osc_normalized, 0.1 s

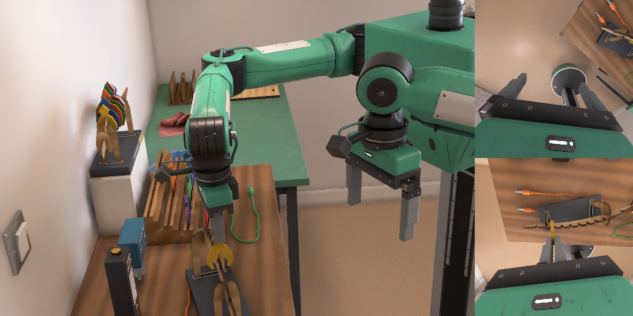R 665 46 226, 0 -1 -100, -23 -97 1, 5. L 528 349 374, 0 -1 -100, -1 -100 1, 110. Camera 1054 951 852, -40 -81 -43, -88 47 -7

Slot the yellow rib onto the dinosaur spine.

[-0.008, -0.001, -0.050, 0.000, 0.000, 0.000, 1.00, 0.000, 0.000, 0.000, 0.000, 0.000, 0.000, -1.00]
